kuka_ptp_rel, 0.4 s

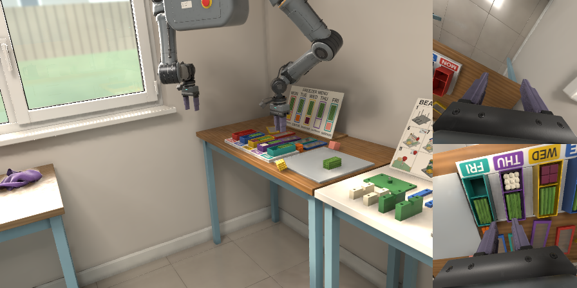R joints 22 38 -72 95 -56 -50 150, 270 -173 914, 0 -1 -100, 48 88 -1, 30. L joints -19 -9 26 111 -8 -90 -29, 285 361 994, 0 0 -100, 18 98 0, 66. Torso joints 720. Base. Camera -1297 -863 1400, 79 54 -30, 54 -84 -9

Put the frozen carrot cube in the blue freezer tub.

R: PTP_REL {A1 0.04, A2 0.48, A3 0.15, A4 0.01, A5 0.16, A6 0.43, A7 -0.41}
L: PTP_REL {A1 0.05, A2 0.01, A3 0.08, A4 0.00, A5 -0.01, A6 -0.03, A7 -0.05}
